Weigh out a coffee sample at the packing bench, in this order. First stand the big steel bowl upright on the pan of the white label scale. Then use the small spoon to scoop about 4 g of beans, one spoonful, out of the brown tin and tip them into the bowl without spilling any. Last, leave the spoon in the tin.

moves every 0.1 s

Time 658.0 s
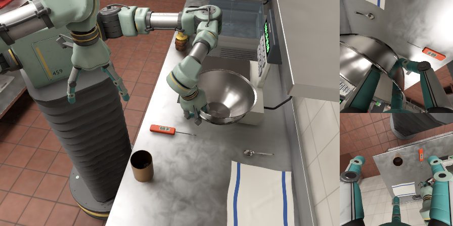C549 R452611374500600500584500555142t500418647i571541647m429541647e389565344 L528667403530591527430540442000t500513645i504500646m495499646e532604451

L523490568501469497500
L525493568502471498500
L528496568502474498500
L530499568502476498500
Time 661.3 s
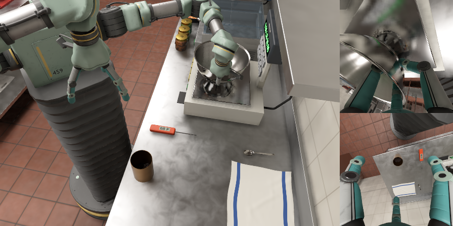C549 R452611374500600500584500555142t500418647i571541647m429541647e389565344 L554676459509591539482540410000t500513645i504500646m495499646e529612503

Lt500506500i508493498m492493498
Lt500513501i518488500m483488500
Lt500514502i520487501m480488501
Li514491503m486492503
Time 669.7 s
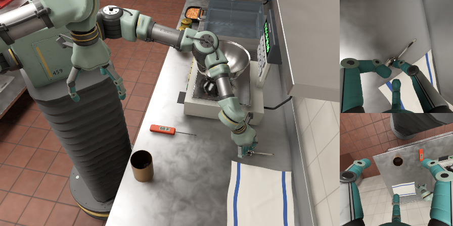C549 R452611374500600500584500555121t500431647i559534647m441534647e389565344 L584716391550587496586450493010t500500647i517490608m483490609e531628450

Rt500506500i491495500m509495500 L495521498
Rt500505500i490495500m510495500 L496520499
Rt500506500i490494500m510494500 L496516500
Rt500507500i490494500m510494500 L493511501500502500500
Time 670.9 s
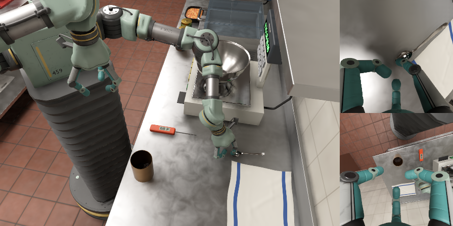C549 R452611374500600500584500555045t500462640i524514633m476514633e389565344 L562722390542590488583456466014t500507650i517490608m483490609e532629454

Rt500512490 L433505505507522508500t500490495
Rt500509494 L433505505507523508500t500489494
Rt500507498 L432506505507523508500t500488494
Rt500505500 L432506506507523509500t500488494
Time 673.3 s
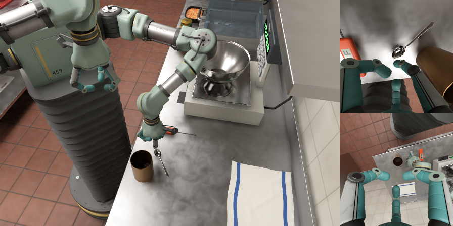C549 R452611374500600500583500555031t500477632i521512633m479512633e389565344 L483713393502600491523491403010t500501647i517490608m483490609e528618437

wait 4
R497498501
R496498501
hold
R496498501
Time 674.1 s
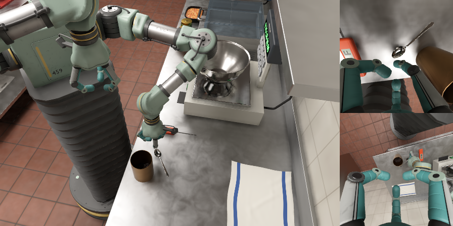C549 R451611374500600500584500555031t500477632i521512633m479512633e389565344 L483713393502600491523491403010t500500647i517490608m483490609e528618437

hold
L499499501
hold
hold
R500504501500495500500 L500494502500502500500
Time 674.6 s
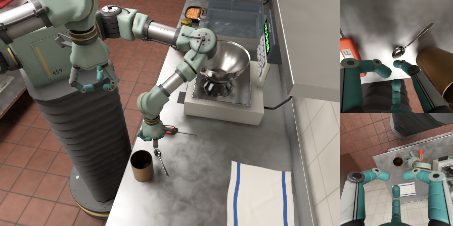C549 R451611374500600500583500555031t500477632i521512633m479512633e389565344 L483713393502600491523491403010t500500647i517490608m483490609e528618437

R503510502500488500500 L503487503499505501500
R507521504500477501500 L510477508495512504500
R510530506500468501500 L518468513492519506500
R513536507500460502500 L526462520487526508500e519481581
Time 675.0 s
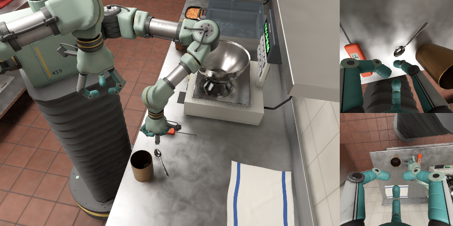C549 R453617375499600500569501573031t500477632i521512633m479512633e392567344 L486706395497599487511487401010t500500647i517490608m483490609e531614444

R515539508500457502500 L532459524485532510500e515485595
R516540508500456502500 L535460526482534510500e508488599
R515537507500458502500 L535462525481534509500e501492595
R513535506500461501500 L533464523480532507500
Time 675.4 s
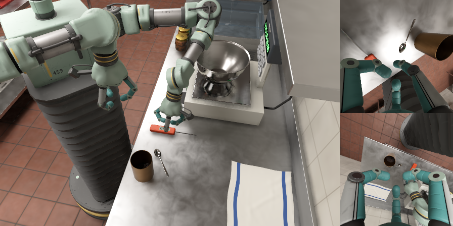C549 R459629377496600499530502595031t500477632i521512633m479512633e398573344 L497694403480594473480470407010t500500647i517490608m483490609e535609473

R512532504500463501500 L531465521479531506500
R512533503500463501500 L531465522478531505500e487514570
R513533503500463501500 L533464523476531504500e484518564
R514534504500462501500 L534463525475531504500e484517555
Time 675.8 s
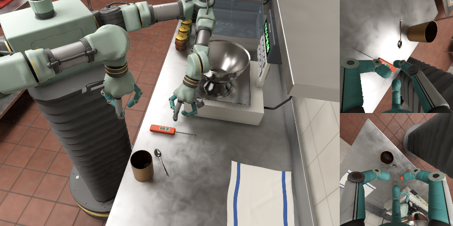C549 R463640378496600498491502600031t500477632i521512633m479512633e404578345 L507684409464585462456449426010t500500647i517490608m483490609e531612496

R516537505500458502500 L535461527473531503500
R519542505500452502500 L536459527471531503500
R522547504499446502500 L533461525471528502500
R525551504499441502500 L527467520475523502500
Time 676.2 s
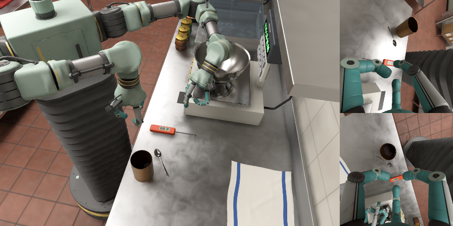C549 R469653379495600495444501583031t500477632i521512633m479512633e410585347 L518672417448572453441430460010t500500647i517490608m483490609e526615509

R526553503499439503500 L518476514482516501500
R528553503498438503500 L510485507489509500500
R529553502498438503500
R529552502497438503500 L500496501
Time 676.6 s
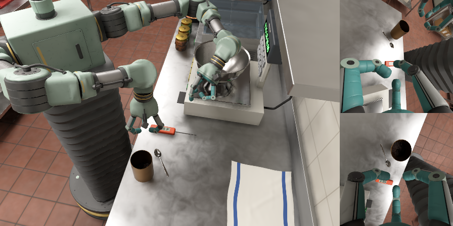C549 R479670380496599491406499533031t500477632i521512633m479512633e419593352 L522668419443565450438426475010t500500647i517490608m483490609e525616511

R528552502497440503500
R527551502497445503500
R523552502497453502500
R517552501498464501500
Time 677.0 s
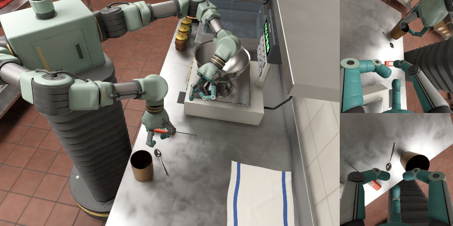C549 R487686380499599486403496477031t500477632i521512633m479512633e427602359 L522668419443565450437426475010t500500647i517490608m483490609e525616512

R510553501498475501500
R504553500499486500500
R500551500
R498547500
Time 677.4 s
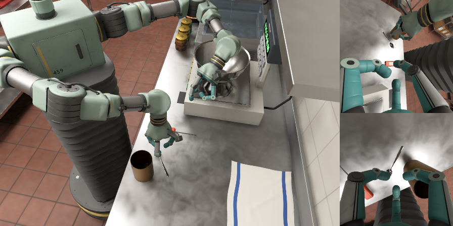C549 R489702380500599485408495461031t500477632i521512633m479512633e430614362 L522668419443565450437426475010t500500647i517490608m483490609e525616512

R497539500
R498529500
R498519500
hold
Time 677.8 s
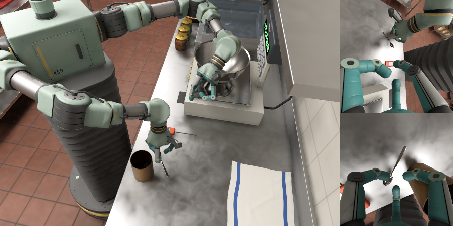C549 R489711380501599485408495461031t500477632i521512633m479512633e430622363 L522668419443565450437426475010t500500647i517490608m483490609e525616512

hold
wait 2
Li500500501
Lt500512505i503499512m497499511
Lt500538508i517490531m483490530
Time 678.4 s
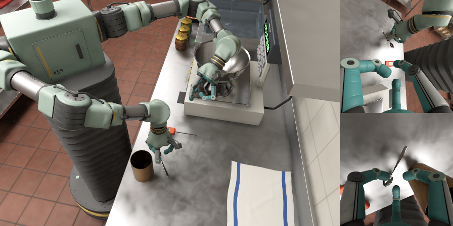C549 R489712380501599485408495461031t500477632i521512633m479512633e430622363 L522668419443565450437426475010t500500647i517490608m483490609e525616512

Lt500564505i540477538m460477538
Lt500562499i548472527m451472527
Lt500547492i536479511m464479511
Lt500525492i521488499m479488499
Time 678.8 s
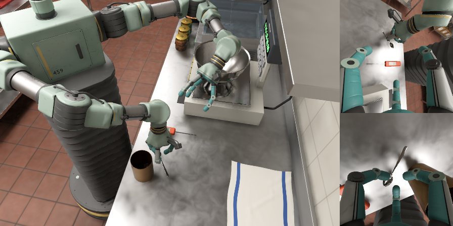C549 R489712380501599485408495461031t500477632i521512633m479512633e430622363 L522668419443565450437426475129t500571651i563464648m437463648e525616512

hold
hold
R498502500t500501500i499500500m501500500e498509500 Lt500495500i497501500m503502500
R498505500t500505498i495497497m505497497e499514501 Lt500485500i490506500m510506500
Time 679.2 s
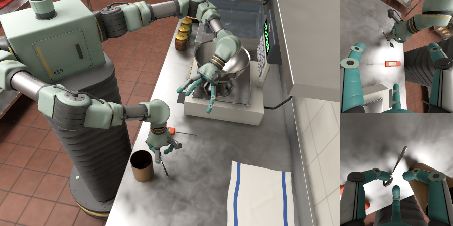C549 R489712380501599485408495461031t500477632i520512633m480512633e430623363 L522668419443565450437426475142t500581647i570459647m430460647e525616512

R498512499t500503500i497499500m503499500e497520501
R498517499t500505498i494496496m506496496e498523503 Lt500490499i491505499m509505499
R498521498t500500501i500500501m500500501 Lt500495499i491505499m509505499
R497523498t500503499i495497498m505497498 Lt500496500i491505500m509505500
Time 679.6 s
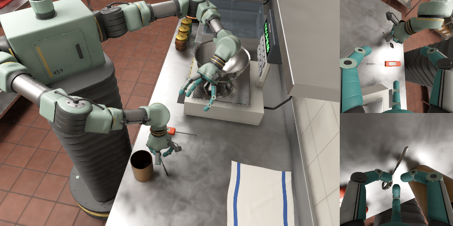C549 R489717379501599485408495461020t500481631i516509630m484509630e429629363 L522668419443565450437426475116t500566646i558467647m443467647e525616512

R498521499t500498501i502501502m498501502 Lt500496500i490506500m510506500
R498517500 Lt500495500i489506500m511506500
R498512501i503502502m497502502 Lt500493500i490506500m510506500
R498508500t500499501 Lt500492500i490506500m510506500
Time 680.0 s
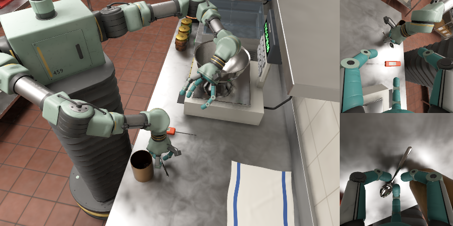C549 R489723379501599485408495461023t500480632i516509632m484509632e429633365 L522668419443565450437426475097t500561646i547473647m453473647e525616512

Lt500491500i490506500m510506500
Lt500492500i490506500m510506500
Lt500492500i490506500m510506500
Lt500490500i489506500m511506500
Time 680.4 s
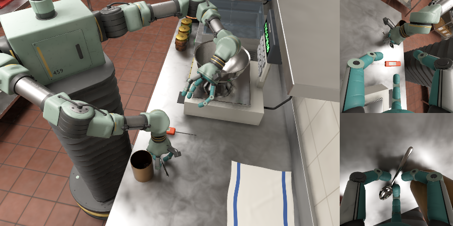C549 R489725379501599485408495461025t500479633i517510633m483510633e429634365 L522668419443565450437426475070t500550646i535480647m466480647e525616512

Lt500488500i489506500m511506500
Lt500488500i489506500m511506500
Lt500488500i491505500m506504500
Rt500503500i498499500m502499500 Lt500488500i495503500m505503500
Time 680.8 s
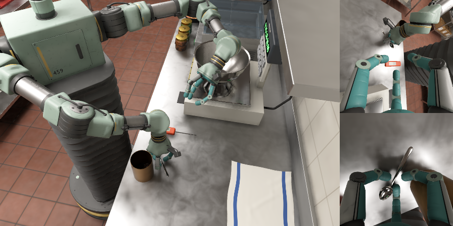C549 R489725379501599485408495461025t500479633i517510633m483510633e429634365 L522668419443565450437426475043t500536647i523487647m477487647e525616512

Rt500506500i496497500m504497500 Lt500488500i497502500m503502500
Lt500498500i496502499m504502499
Rt500505500i496497500m504497500 Lt500490496i484509492m516509492
Rt500504500i495498500m505498500 Lt500496500i499500500m501500500
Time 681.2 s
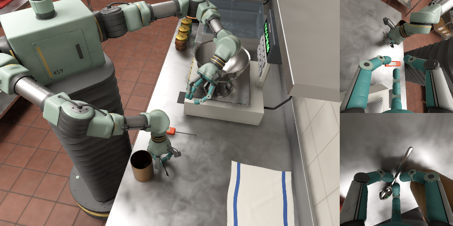C549 R489725379501599485408495461015t500485633i514507633m486507633e429634365 L522668419443565450437426475027t500526646i516490645m483490645e525616512

Rt500504500i495498500m505498500 Lt500489497i489506495m511506495
Rt500504500i495498500m505498500 Lt500503502i508496504m493496504
Rt500499500i495497500m505497500 Lt500501501
Rt500501499i499499499m501499499 Lt500503502
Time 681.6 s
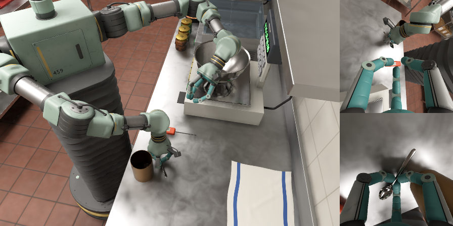C549 R489724379501599485408495461006t500488633i509506633m491506633e429634365 L522668419443565450437426475022t500522646i515491646m485491645e525616512

Rt500503498i497497497m503497497 Lm496498501
Rt500505497
Rt500505497m503497497
Ri498497498
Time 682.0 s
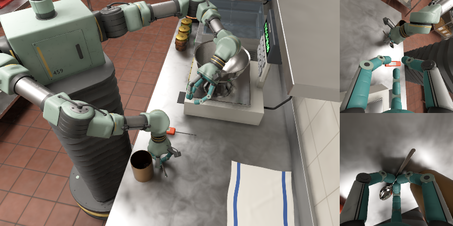C549 R489725379501599485408495461004t500489632i507505632m492505632e429634365 L522668419443565450437426475028t500522647i519489647m481489647e525616512

hold
Ri497497497
hold
hold
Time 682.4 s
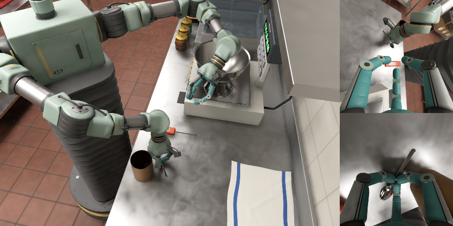C549 R489725379501599485408495461003t500489632i507505632m493505631e429634365 L522668419443565450437426475028t500522647i519489647m481489647e525616512

R498497501
R498494501
R498487501
R498479500
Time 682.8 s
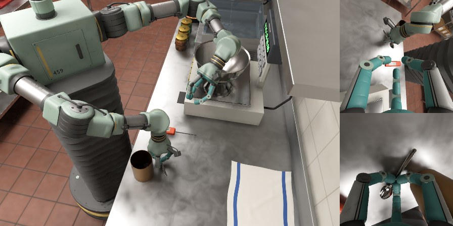C549 R489724379501599485408495461003t500489632i507505632m493505631e429634365 L522668419443565450437426475028t500522647i519489647m481489647e525616512

R499467500
R498456500500498500500
R495445501500494500500
R490437502501487500500
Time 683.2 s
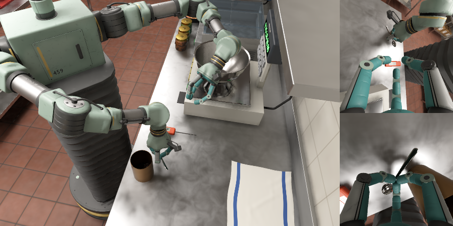C549 R489713379501599485409495460002t500490632i507505631m493504631e429625362 L522668419443565450437426475028t500522647i519489647m481489647e525616512

R484433503501476499500
R478433503502464498500
R473439504502451497500
R471446503501442497500
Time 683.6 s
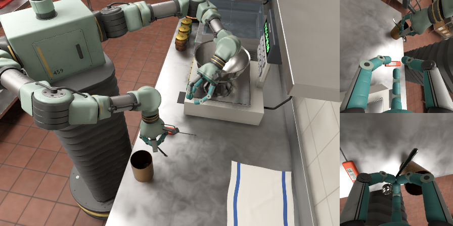C549 R484693380507599488425497433002t500490632i507505631m493504631e423609353 L522668419443565450437426475028t500522647i519489647m481489647e525616512

R473458501499436496500 L497498500
R477468499497433494500 L495499499
R481480497496432493500 L487500495500501500500
R485488495494431491500 L477501489499502500500
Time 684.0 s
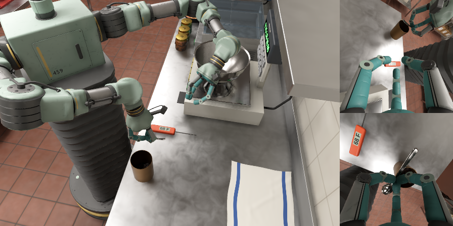C549 R477682380519598495484498401002t500490632i507505631m493504631e413598345 L521668419443565450437426475028t500522647i519489647m481489646e525616512

R487495493492432490500 L462502480498503500500
R488500490490432489500 L449504472497504500500
R488502489487433487500 L436505465497505501500
R487502488486433486500 L428506460497506501500
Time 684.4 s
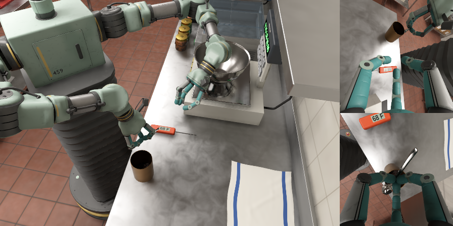C549 R475681378530595503552487415002t500490632i507505631m493504631e404597338 L508669411441564451437425480028t500522647i519489647m481489647e527616508

R484499488484434484500 L424507458496506501500e517496456
R481495487482436483500 L423506458496506501500
R479491488482441483500 L428505461496505501500
R479490490483448484500 L435505466496504501500
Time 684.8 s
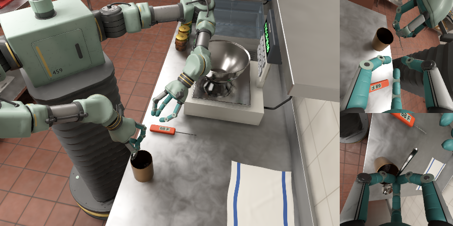C549 R470681374541591511588464469002t500490632i507505631m493504631e394594332 L486672398437562453436424486028t500522647i519489647m481489647e532614493

R482490492486459487500 L448504474497503501500
R486490495490470490500e484493496 L462502481497503500500e506497462
R490493497494482494500e486495496 L477500489
R494495499e494499499 L488499495499501500500
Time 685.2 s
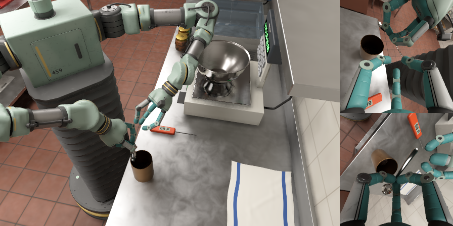C549 R466678372546587517587452509002t500490632i507505631m493504631e387591330 L472673391435560453436424491028t500522647i519489647m481489647e534614481

Re498501500
hold
hold
hold
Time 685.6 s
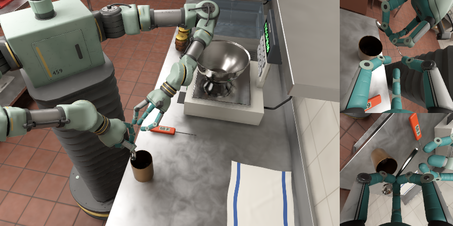C549 R466677372547587517586451512002t500490632i507505631m493504631e386591330 L471673391435560453436423491028t500522647i519489647m481489647e534614480

L496497500502499498500
L494496499505498497500
L491493499509496494500
L489491498513495492500
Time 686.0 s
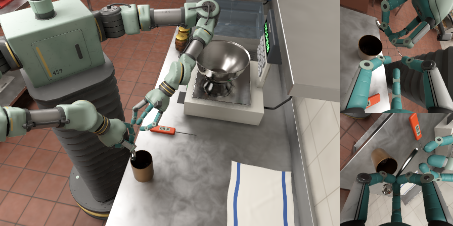C549 R465677371547587517586451512002t500490632i507505631m493504631e386591330 L471673391436562454435425488028t500522647i519489647m481489647e534611478

L487492497515494491500e499470468
L485495495514493491500
L485501494511494493500
L486505494508496495500
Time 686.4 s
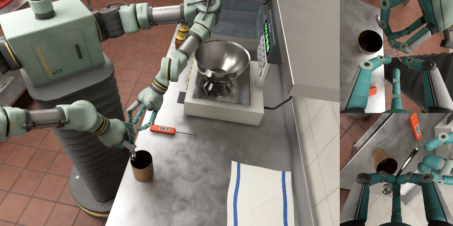C549 R465678371547587517586451512002t500490632i507505631m493504631e386591330 L467671390445573460430433474028t500522647i519489647m481489647e534602468

L488508494
R499499501499500500500 L489509495
L491508496
L493506497
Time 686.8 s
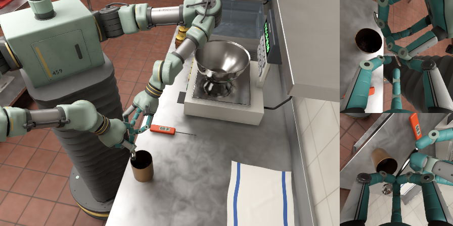C549 R466678371547587517586451512002t500490632i507505631m493504631e386591330 L464674388448577463429437469028t500522647i519489647m481489647e533601462

hold
hold
hold
hold
Lt500496500i496502500m503502500
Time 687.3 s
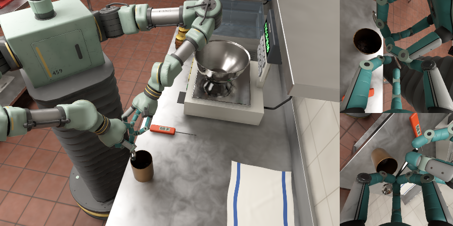C549 R465678371547587517587451512002t500490632i507505631m493504631e386591330 L463675387448577463429437469028t500522647i519489647m481489647e533602460

Lt500495500i495503500m504502500
Lt500495500i495503500m504502500
Lt500495500i495503500m504502500
Lt500495500i495503500m504502500
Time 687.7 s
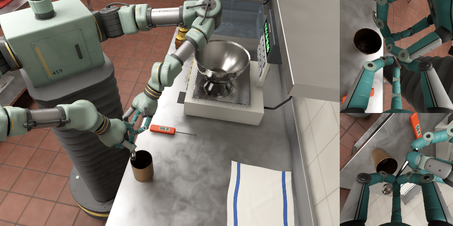C549 R466678371547587517587451512002t500490632i507505631m493504631e386591330 L463675387448577463429437469016t500515647i513493647m485491647e533602460

Lt500495500i495503499m504503500
Lt500495500i494503499m504503500
Lt500495500i495503500m504503500
Lt500497500i496502500m505502500
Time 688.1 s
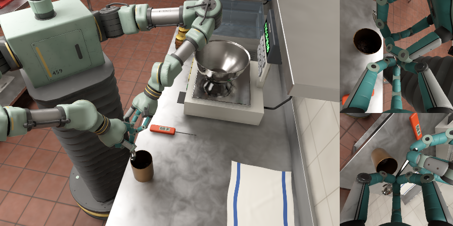C549 R466678371547587517587451512002t500490632i507505631m493504631e386591330 L463675387448577463429437469006t500511647i508495647m490494647e533602460

Lt500501500i500500499m505502500
Lt500501499i501500499m505503500
Lt500498499i499501499
Lt500489495i489507494m508505494
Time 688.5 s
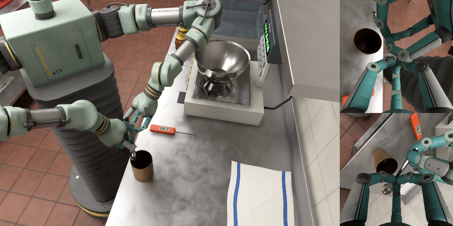C549 R466678371547587517587451512002t500490632i507505631m493504631e386591330 L463675387448577463429437469003t500512647i508495647m494496648e533602460

Lt500482491i480511488m516510487
Lt500479488i475514482m522514481
Li478514483
Li478514483
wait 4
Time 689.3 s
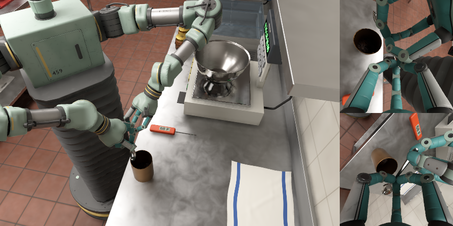C549 R466678371547587517587451512002t500490632i507505631m493504631e386591330 L463675387448577463429437469000t500509646i505496646m494496646e533602460

L498500501
hold
hold
hold
hold
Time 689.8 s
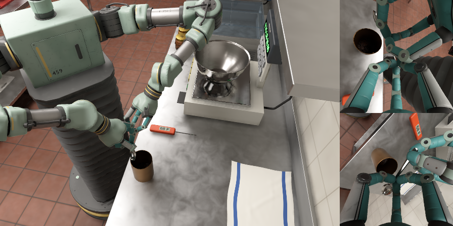C549 R466678371547587517587451512002t500490632i507505631m493504631e386591330 L463676387448577463429437469000t500509646i505496645m494496646e533602460

Rt500499499i501499499m499500499
Rt500493501i508503501m492504501
Rt500488501i512506501m488507501
Rt500489501i512507501m489507502
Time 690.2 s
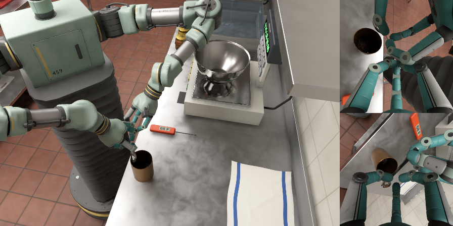C549 R466678371547587516587451512014t500484633i512507632m488507632e386591330 L463676387448577463429437469000t500509646i504496645m494497646e533602460

Lm522513483
Ri503502501
hold
Rm499500500
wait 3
R497498501
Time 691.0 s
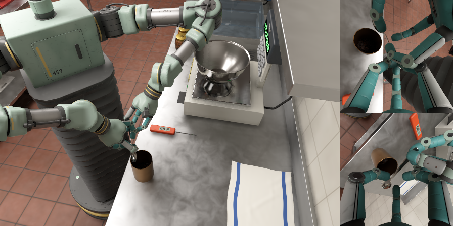C549 R466678371547587517587451512030t500477633i520512633m480511633e386590330 L463676387448577463429437469000t500509646i504496645m494497646e533602460

R495494500
R493490499
R490484498 L497499501
R488479497
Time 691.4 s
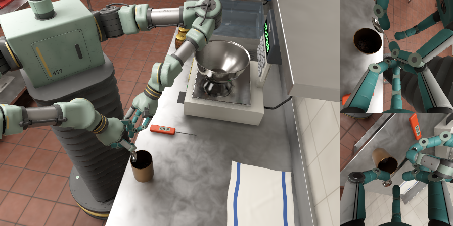C549 R464675371547587517587451512030t500477633i519511633m480511633e385589330 L463676387448577463429437469000t500509646i504496645m494497646e533602460

R486476496
R486476497
R488480497
R491485498
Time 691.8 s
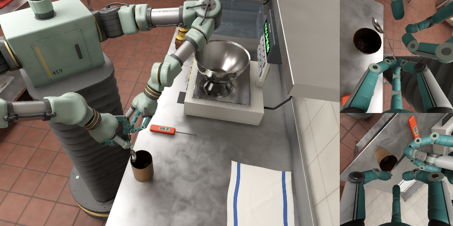C549 R460668370547587516587451512030t500477633i519511633m480511633e379584330 L463676387448577463429437469000t500509646i504496645m494497646e533602460

R494490499
hold
hold
hold
R498499501
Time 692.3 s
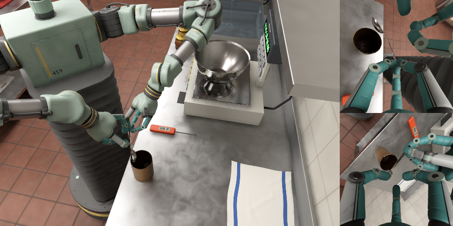C549 R460667369547587517587451512030t500477633i519511633m480511633e378582330 L463676387448577463429437469000t500509646i504496645m494497646e533602460

hold
Rt500496502i498499501m502499501
Rt500494503i500500501m501500501
Rt500494503
Rt500494503i501500501m499500501
Rt500494502m499500501
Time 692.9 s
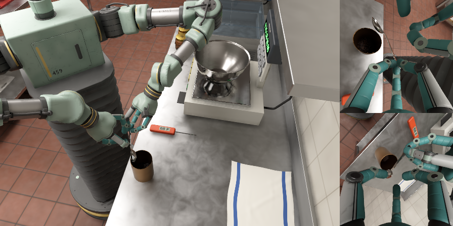C549 R460667369547587517587451512033t500470636i519511634m481511634e378582330 L463676387448577463429437469000t500509646i504496645m494497646e533602460

Rt500494502i501500501
Rt500494502i501501501m499501501
Rt500494502m499501501
Rt500493502i501501501
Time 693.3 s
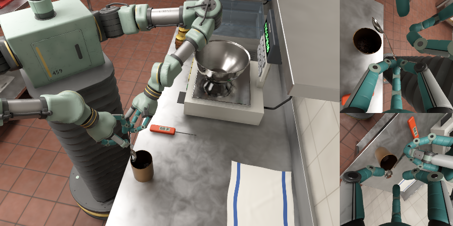C549 R460667369547587517587451512040t500463639i520512635m480512635e378582330 L463676387448577463429437469000t500509646i504496645m494497646e533602460

Rt500493502m499500501
Rt500493502i501500501m499500501
Rt500493501
Rt500493501i501500501m499501501
